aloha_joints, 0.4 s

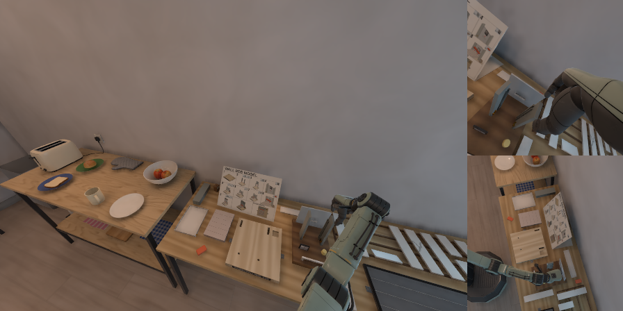R joints 18 42 73 19 -83 -29, 790 -139 278, -1 1 -100, 97 25 0, 41, tips 20 15 149, 20 97 150, 8 53 90, -14 48 80. Torso joints 757. Base. Head 31 33. Camera 107 46 957, 72 43 -55, 51 -86 0
[0.308, 0.737, 1.276, 0.330, -1.457, -0.498, 0.35, 0.020, 0.015, 0.149, 0.020, 0.097, 0.150, 0.008, 0.053, 0.090, -0.014, 0.048, 0.080, 0.757, 0.000, 0.000, 0.000, 0.540, 0.578]

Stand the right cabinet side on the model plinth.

[0.306, 0.717, 1.243, 0.326, -1.399, -0.517, 0.35, 0.020, 0.015, 0.149, 0.020, 0.098, 0.150, 0.008, 0.052, 0.090, -0.013, 0.048, 0.079, 0.757, 0.000, 0.000, 0.000, 0.540, 0.580]
